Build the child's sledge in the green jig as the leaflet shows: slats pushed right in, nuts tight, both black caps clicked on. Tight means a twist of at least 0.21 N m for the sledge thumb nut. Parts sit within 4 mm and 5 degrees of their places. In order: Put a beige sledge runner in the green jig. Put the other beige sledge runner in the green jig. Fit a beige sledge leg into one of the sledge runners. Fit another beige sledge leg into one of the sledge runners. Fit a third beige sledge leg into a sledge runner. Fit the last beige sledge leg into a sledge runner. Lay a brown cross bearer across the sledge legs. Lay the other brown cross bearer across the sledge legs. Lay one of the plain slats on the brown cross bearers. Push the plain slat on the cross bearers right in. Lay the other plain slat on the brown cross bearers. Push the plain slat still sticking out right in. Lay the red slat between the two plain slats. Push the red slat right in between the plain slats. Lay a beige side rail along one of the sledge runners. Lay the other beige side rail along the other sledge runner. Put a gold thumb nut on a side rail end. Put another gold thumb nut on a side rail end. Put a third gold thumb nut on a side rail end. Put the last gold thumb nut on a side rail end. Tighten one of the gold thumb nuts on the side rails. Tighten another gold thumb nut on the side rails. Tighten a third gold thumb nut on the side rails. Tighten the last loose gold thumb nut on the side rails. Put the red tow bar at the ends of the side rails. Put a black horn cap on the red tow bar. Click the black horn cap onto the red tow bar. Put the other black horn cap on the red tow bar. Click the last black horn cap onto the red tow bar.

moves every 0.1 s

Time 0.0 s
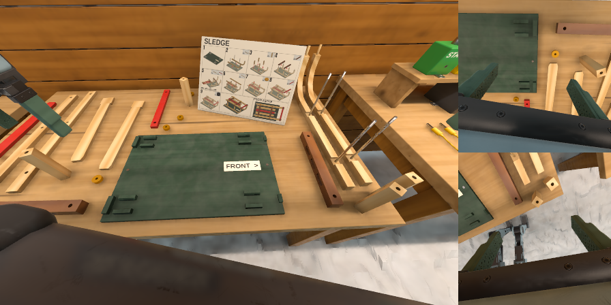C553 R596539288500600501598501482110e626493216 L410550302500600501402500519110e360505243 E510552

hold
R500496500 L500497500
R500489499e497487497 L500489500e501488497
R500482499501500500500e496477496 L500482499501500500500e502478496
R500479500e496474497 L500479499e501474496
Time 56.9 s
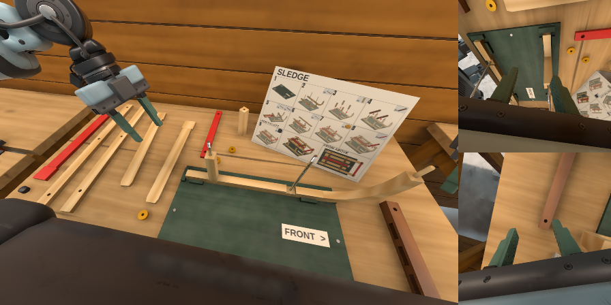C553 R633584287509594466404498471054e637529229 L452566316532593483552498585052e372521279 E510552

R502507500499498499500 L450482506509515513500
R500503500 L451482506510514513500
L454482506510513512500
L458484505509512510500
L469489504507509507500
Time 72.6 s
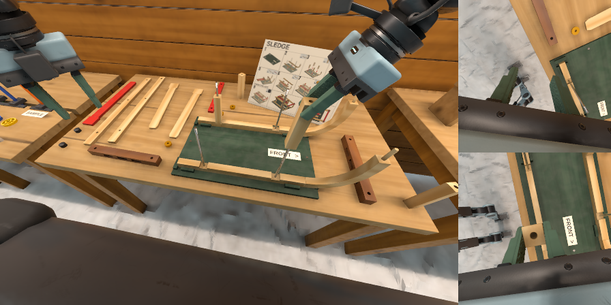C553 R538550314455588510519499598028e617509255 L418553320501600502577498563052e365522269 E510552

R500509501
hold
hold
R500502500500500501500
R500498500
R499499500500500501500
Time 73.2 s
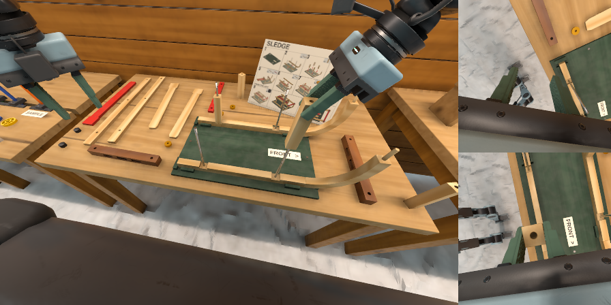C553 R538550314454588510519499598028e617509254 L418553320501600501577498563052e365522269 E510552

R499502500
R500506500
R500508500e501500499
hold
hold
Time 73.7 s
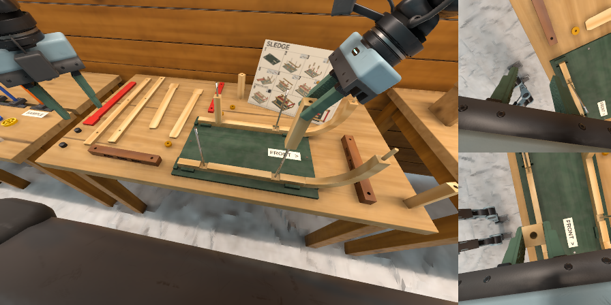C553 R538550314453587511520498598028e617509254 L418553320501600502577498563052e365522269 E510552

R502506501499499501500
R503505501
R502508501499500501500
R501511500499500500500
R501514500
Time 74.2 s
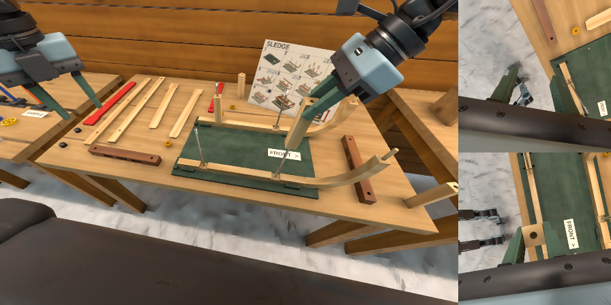C553 R538550314450586510519499598028e618510254 L418553320501600501577498563052e365522269 E510552

R501516501
R501514501
hold
hold
R501516500
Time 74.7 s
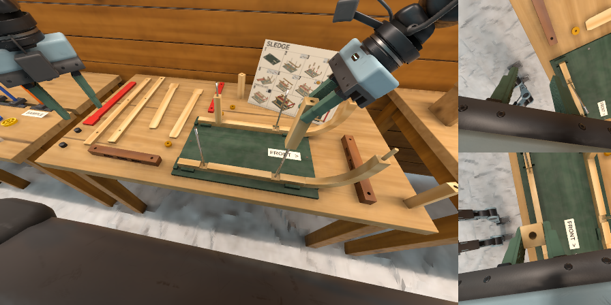C553 R539552315450586510519500598028e618511254 L418553320501600501577498563052e365522269 E510552

R501525500
R501539500
R501550500
R500547501
R500546499
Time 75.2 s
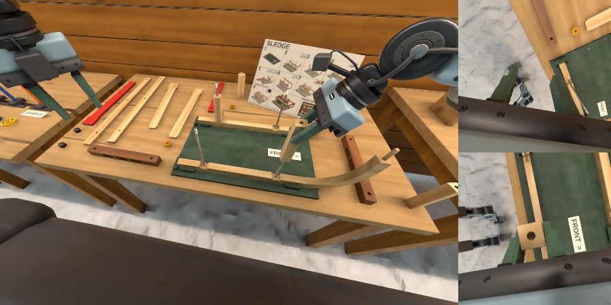C553 R538571314451587509519500598028e620518255 L418553320501600501577498563052e364522269 E510552

R500546499
R500545500e500517506
R500533500e500512504
R500520499e499507503
R500510499500500499500e497500503
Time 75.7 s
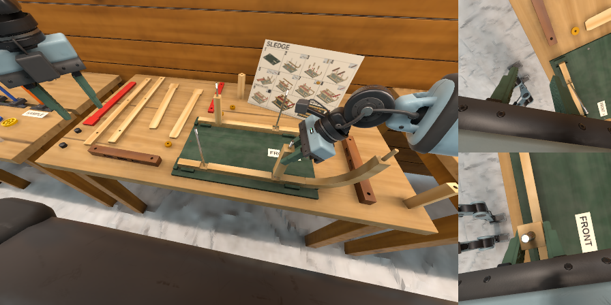C553 R539592314451587509519500598028e620527258 L418554320501600501577498563052e365522269 E510552

R500503500500500498500e497499503
R500500500500500501500e500502500
R500500500500500504500
R501502500500500501500
R500500500500500497500
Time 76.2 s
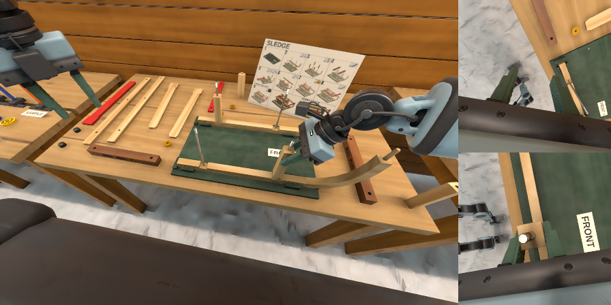C553 R538592314450586509519500598028e620526258 L418553320501600501577498563052e365522269 E510552

R500501500500500500500
R500501500500500504500
R500501500500500502500
R500502500500500499500
hold
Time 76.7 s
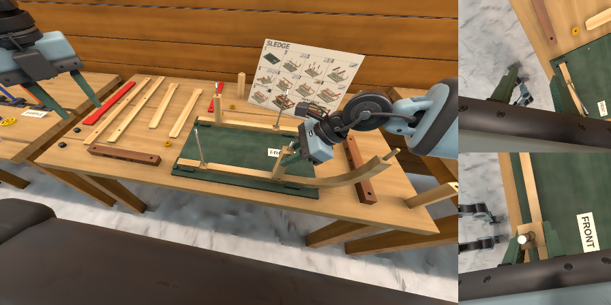C553 R538593314450586509519500598028e620527258 L418553320501600501577498563052e365522269 E510552

hold
hold
R500505500
R500509500500500500512
R500507500
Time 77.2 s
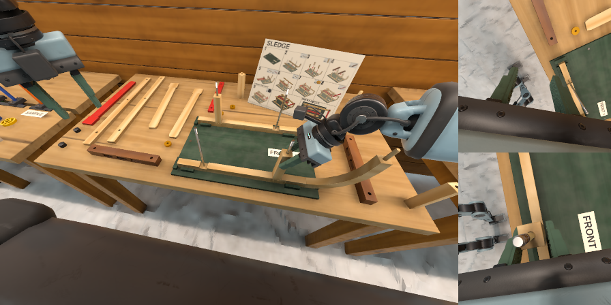C553 R538596314450586509519500598040e620528258 L418553320501600501577498563052e365522269 E510552

hold
hold
R500500500499500499500
R501495500498500493500
R502491500498500487500
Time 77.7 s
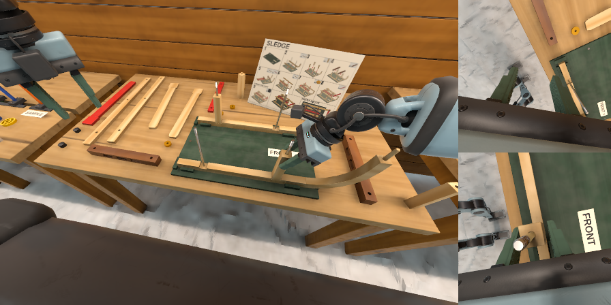C553 R539594314456590508519501598040e618526260 L418553320501600501577499563052e364522269 E510552

R501493500498500490500
hold
hold
R500500500500500500460
hold
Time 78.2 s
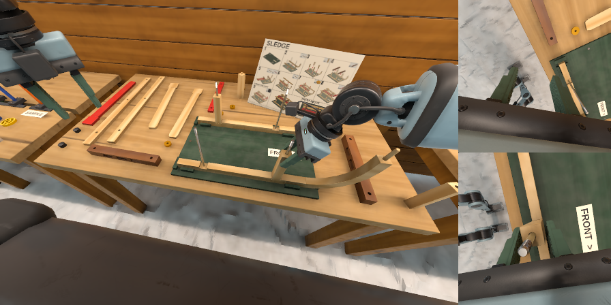C553 R539593314462592506519501598038e615523262 L418553320501600501577498563052e364522269 E510552

hold
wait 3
R500502500
R500504500
R501507500500500501500
R501509500500500501524
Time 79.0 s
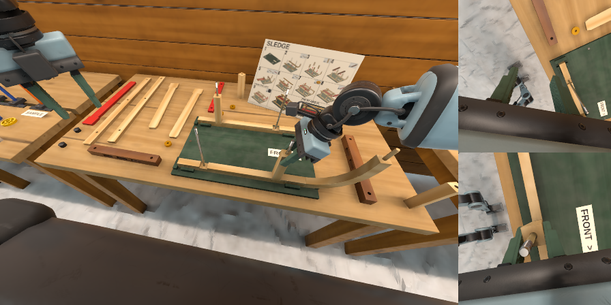C553 R539593314461592507519501598028e616523262 L418553320501600502577498563052e365522269 E510552

hold
R501509500
hold
hold
hold
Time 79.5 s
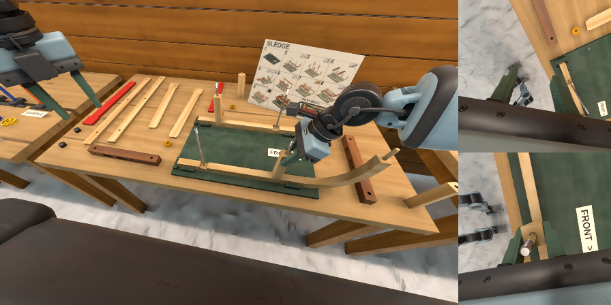C553 R539594314461592506519501598035e616523262 L418553320501600501577498563052e365522269 E510552

hold
hold
hold
hold
hold
R500492500
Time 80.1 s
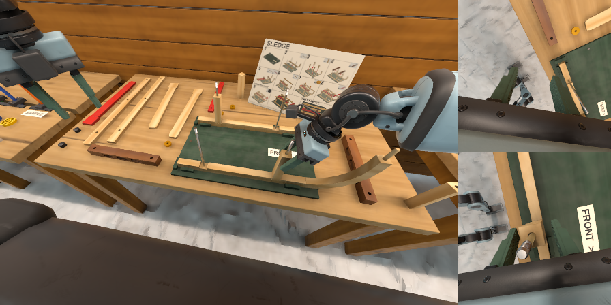C553 R539595314461592507519501598052e616524262 L418553320501600501577498563052e365522269 E510552

R501481500500500499503
R507470499
R515465497500499500500
R529469494500498500500
R542478492500497500500
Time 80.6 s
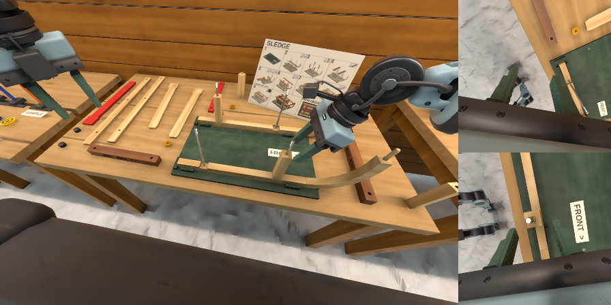C553 R544582313462592507518500598055e621519255 L418553320501600501577498563052e365522269 E510552

R547483491500496500500e523500469
R547484491500497500500
R546486491499497500500
R547488491499497500500
R548492491500497500500
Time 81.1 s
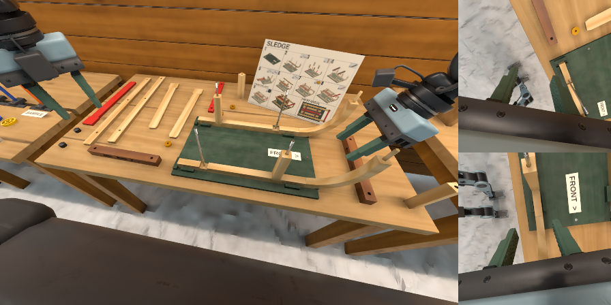C553 R572572307461592504511500599055e632521238 L418553320501600501577498563052e365522269 E510552

R549495490500497499500
R550498490500497499500e510505477
R550499490500497500500
R550500490500497500500
R549502491499497499500
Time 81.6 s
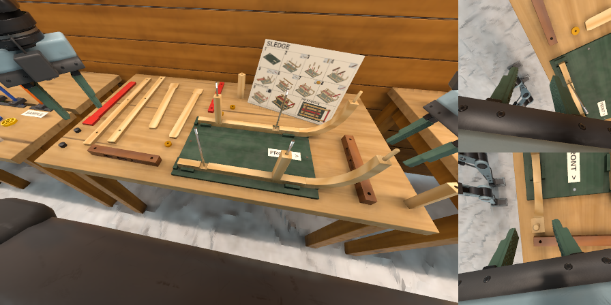C553 R600571302461592503506499600055e638526225 L418553320501600501577498563052e365522269 E510552

R548506491499497499500
R547509491500497500500
R546513491500497500500
R546517491500497499500
R545521491500497499500e501504497
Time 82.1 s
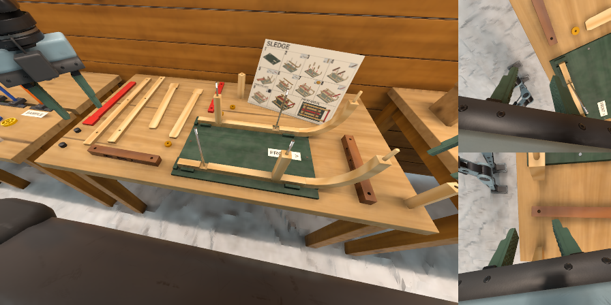C553 R626577296461592500500500600055e640531220 L418553320501600501577498563052e365522269 E510552

R544523491500497500500
R541521492500497500500
R538521492500497499500
R528516495500498499500
R517510497500499499500
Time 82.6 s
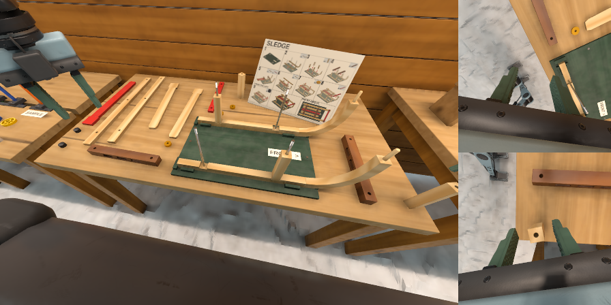C553 R647587292461592498495500600055e639533222 L418553320501600501577498563052e364522269 E510552

R507504499
hold
hold
R500512500
R500525499501500500500
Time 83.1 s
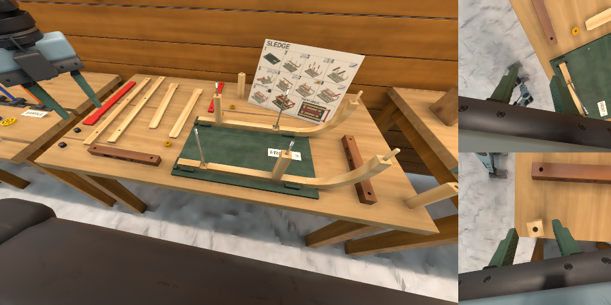C553 R650591292462593498494499600055e640534222 L418553320501600501577498563052e365522269 E510552

R499528499
R500523500
R500513500
hold
hold
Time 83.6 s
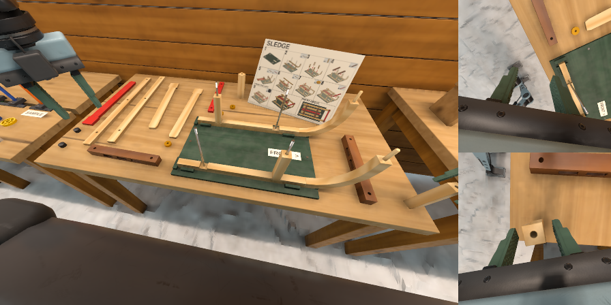C553 R649601291462592499494499600055e640537222 L418553320501600501577498563052e365522269 E510552

R500499500500500500460
R500500500500500500460
R500500500500500500460
R500500500500500500469
hold
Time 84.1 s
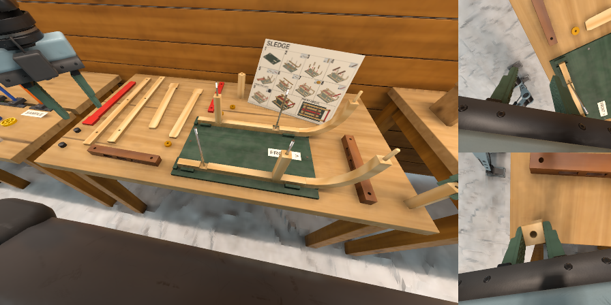C553 R649600291462592499494499600028e640537222 L418553320501600501577498563052e365522269 E510552

hold
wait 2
R497483500
R493465501500501500500e502488494
R486454501500502500500e500485493
R480452502500503500500
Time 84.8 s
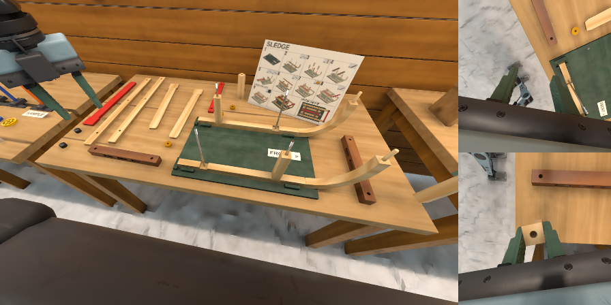C553 R645585292462593500496499600028e640534220 L418554320501600501577499563052e365522269 E510552

R479452502500503500500
R479450502500503500500
R478450502499503500500
R477451502499503501500
R477451502500503501500e496482503
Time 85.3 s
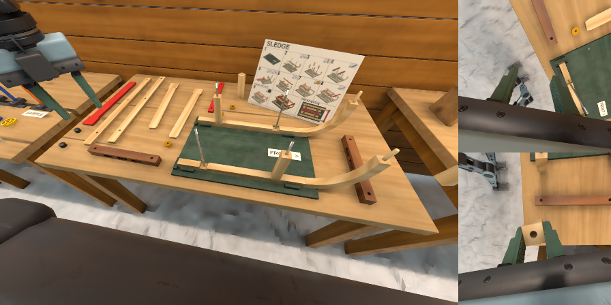C553 R633558293462592502502499600028e639527219 L418553320501600501577498563052e365522269 E510552

R477452502500502500500
R475457502500502500500
R471464503500503500500
R465472503500503500500
R458480503500503500500
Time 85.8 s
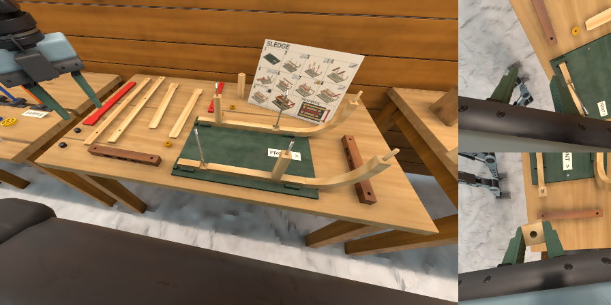C553 R616538294463593504507499600028e637518222 L418553320501600501577498563052e365522269 E510552

R453490504500503501500
R449496505500503501500
R447500504500503500500
R446501504500503500500e495498515
R446500505500503501500e493499520
